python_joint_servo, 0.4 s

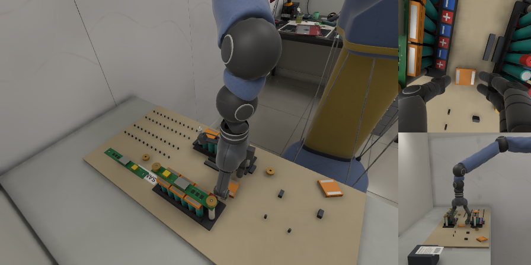R joints 102 43 -124 86 -65 10 -48, 838 -405 52, -1 0 -100, -100 -1 1, 57, tips 0 -41 177, 15 39 178, -15 39 178. Torso joints 712. Base. Camera 1147 -312 529, -64 -37 -67, -46 88 -5
arm.servo_j([1.780, 0.757, -2.165, 1.505, -1.135, 0.182, -0.840])
arm.gripper.move(0.057)
arm.move_thumb(0.000, -0.041, 0.177)
arm.move_index(0.015, 0.039, 0.178)
arm.move_middle(-0.015, 0.039, 0.178)
torso.move(0.712)
base.move(0.000, 0.000, 0.000)

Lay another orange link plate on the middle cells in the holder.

arm.servo_j([1.759, 0.756, -2.164, 1.496, -1.123, 0.175, -0.831])
arm.move_index(0.015, 0.038, 0.178)
